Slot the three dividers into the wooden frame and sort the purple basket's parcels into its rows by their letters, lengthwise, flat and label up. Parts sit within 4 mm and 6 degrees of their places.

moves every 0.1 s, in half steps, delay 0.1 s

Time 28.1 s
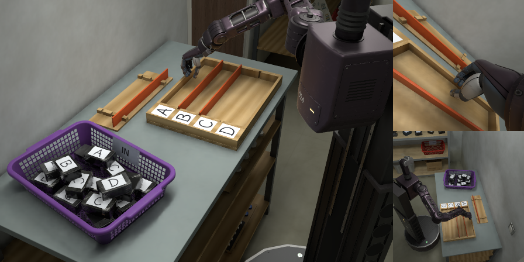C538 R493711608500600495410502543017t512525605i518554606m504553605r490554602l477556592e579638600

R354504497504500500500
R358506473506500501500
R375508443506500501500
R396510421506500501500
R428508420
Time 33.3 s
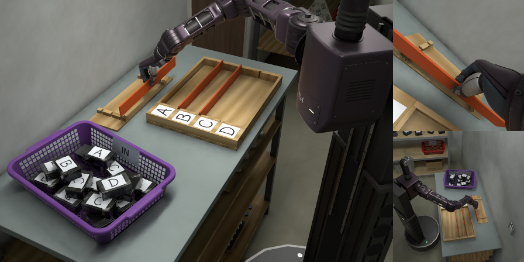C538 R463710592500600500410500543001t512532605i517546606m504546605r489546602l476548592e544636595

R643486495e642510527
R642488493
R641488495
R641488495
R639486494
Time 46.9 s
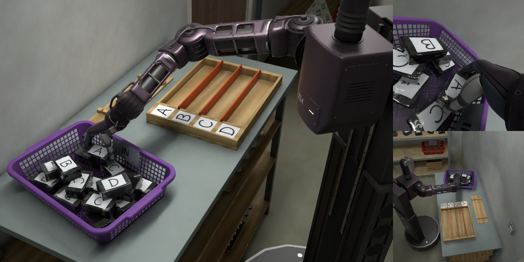C538 R431713502492599487410499543079t513493604i518584606m503583605r489584602l477590584e500648544

R530414541498524498500e507448545
R547432569498540498500e518452562
R564464595496552496500e523450567
R573494610497562494500e524448561
R576510615495564493500
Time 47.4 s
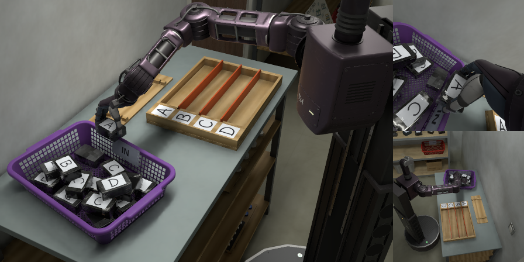C538 R440699516490599487425501566079t513493604i518584606m503583605r489584602l477590584e502637556

R578520619495566493500
R580522621494568495500
R580522621494568495500
R580520619494568495500
R580520619494568495500e543468549
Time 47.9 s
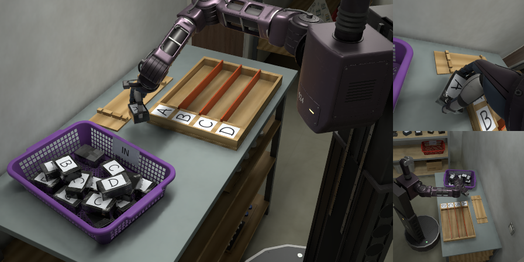C538 R457704544487598488468507595079t513493604i518584606m503583605r489584602l477590584e511632571

R578520617494566497500e551476552
R578520619494568499500e557488554
R578522617494566499500e563502555
R575518612496562500500e563506551
R564518595496554500500e558508542
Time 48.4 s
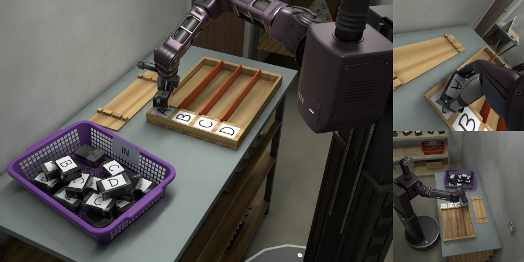C538 R475709571482598491521513597079t513493604i518584606m503583605r489584602l477590584e524628583

R551512574498542500500e549508533
R531506546498528500500
R516502520
Rt498517502r501497500
hold
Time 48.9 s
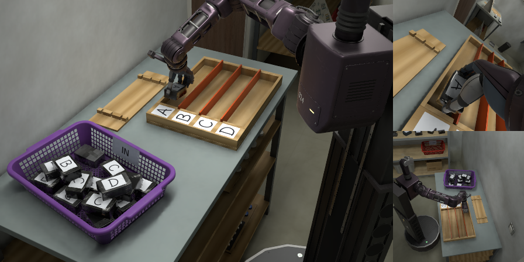C538 R484711585480598494545515588079t513493604i518584606m503583605r489584602l477590584e534630590

hold
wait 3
R500498498
R498498498
hold
hold
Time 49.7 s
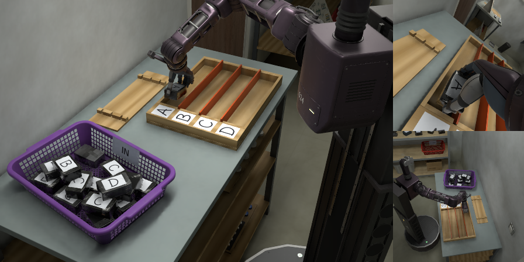C538 R483711585480598494545515588079t512492604i518584606m503583605r490584602l477590584e533630590

hold
R502516498t500517503r500496501
R500534498e486514495
R500546500e483522492
R500544498502500502500
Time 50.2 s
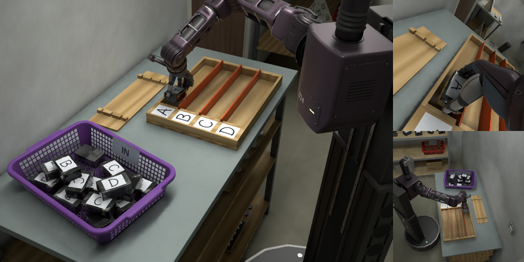C538 R483715585481598494545515588079t513492604i518584606m503583605r489583602l477590584e532630589

R502528498
R502510498
hold
hold
R500500498t500508502i500496501m500496501r500499500
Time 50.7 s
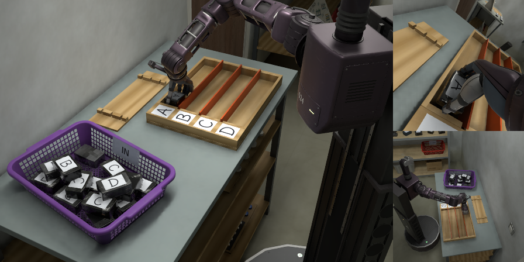C538 R483720585480598494545514588079t513492604i518584606m503583605r489583602l477590584e530633588

R498500496t500499500i500499500m500499500r500500501
R499500494t500498500i500502500m500502500r500502500l500502498
R499498492t500497499i500504499m500505500r500504500l500504497
R499494492t500494497i500510495m500512497r500511497l500509493
R499488494l500504497
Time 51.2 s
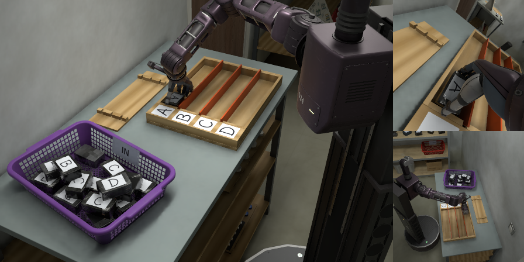C538 R482720584480598494545514588081t513488603i518587605m503587605r489587602l477593581e529633587

R495472493500498500500t500496498i500506497m500506498l500502499
R489460489500494500500t500499499i500504498l500497503
R465460470502482500500l500496504
R437472451504470498500i500504498
R407482430506456499500
